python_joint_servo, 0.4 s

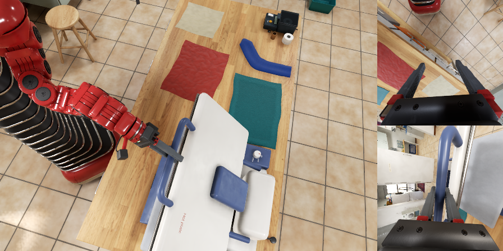R joints 100 23 -29 21 -20 -34 -110, 396 -786 1366, 49 -67 -56, -40 40 -83, 22. L joints 52 35 -33 4 14 -37 19, 654 170 1175, 0 0 -100, 0 100 0, 80. Torso joints 835. Camera 292 -1001 2096, 24 36 -90, 87 -49 3
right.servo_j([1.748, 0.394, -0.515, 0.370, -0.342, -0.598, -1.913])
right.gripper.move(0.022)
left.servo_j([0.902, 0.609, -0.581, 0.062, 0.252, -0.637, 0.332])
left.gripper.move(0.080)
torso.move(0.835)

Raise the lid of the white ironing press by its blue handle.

right.servo_j([1.739, 0.552, -0.382, 0.194, 0.076, -0.438, -1.628])
right.gripper.move(0.016)
left.servo_j([0.893, 0.610, -0.576, 0.060, 0.252, -0.636, 0.331])
